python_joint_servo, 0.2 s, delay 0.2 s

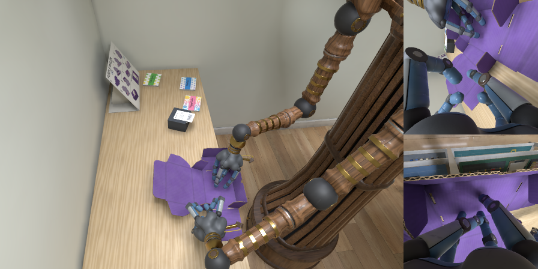R joints 8 1 -30 98 7 -78 -20, 588 -3 30, 28 24 -93, 69 62 37, 0, tips 0 28 160, 34 5 190, -1 37 190, -35 3 190. L joints 10 31 13 51 52 -106 -55, 702 177 121, -5 -90 -44, -80 30 -52, 15, tips 0 0 179, 35 0 132, 0 -34 132, -34 0 132. Torso joints 560. Base. Camera 846 663 1107, -14 -67 -73, -99 16 5
right.servo_j([0.141, 0.011, -0.522, 1.714, 0.127, -1.364, -0.348])
right.gripper.move(0.000)
right.move_thumb(0.000, 0.028, 0.160)
right.move_index(0.034, 0.005, 0.190)
right.move_middle(-0.001, 0.037, 0.190)
right.move_ring(-0.035, 0.003, 0.190)
left.servo_j([0.172, 0.537, 0.229, 0.882, 0.911, -1.856, -0.957])
left.gripper.move(0.015)
left.move_thumb(0.000, 0.000, 0.179)
left.move_index(0.035, 0.000, 0.132)
left.move_middle(0.000, -0.034, 0.132)
left.move_ring(-0.034, 0.000, 0.132)
torso.move(0.560)
base.move(0.000, 0.000, 0.000)

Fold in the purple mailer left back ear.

right.servo_j([0.139, 0.019, -0.524, 1.685, 0.133, -1.354, -0.344])
right.move_thumb(0.000, 0.029, 0.159)
right.move_index(0.034, 0.003, 0.190)
right.move_middle(-0.001, 0.034, 0.189)
right.move_ring(-0.041, -0.001, 0.192)
left.servo_j([0.178, 0.561, 0.308, 0.761, 0.993, -1.872, -0.785])
left.move_thumb(0.000, 0.000, 0.178)
left.move_ring(-0.035, 0.000, 0.132)
